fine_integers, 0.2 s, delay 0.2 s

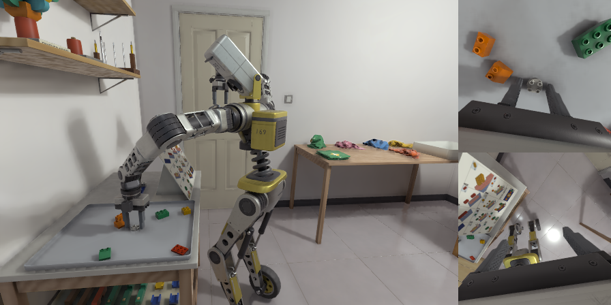R 345 -205 466, 0 0 -100, 0 -100 0, 110. L 251 500 22, 0 0 -100, -89 -45 0, 48. Base. Camera -447 936 503, 52 -82 -25, -84 -54 1
34506,-20469,46586,-31409,-9,-9,11000,25144,49969,2247,26761,-16444,-67,4832,0,0,0

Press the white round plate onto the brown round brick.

34507,-20476,46577,-31409,-9,-6,11000,25144,49969,1847,26766,-16442,-66,4833,-1,-5,-2
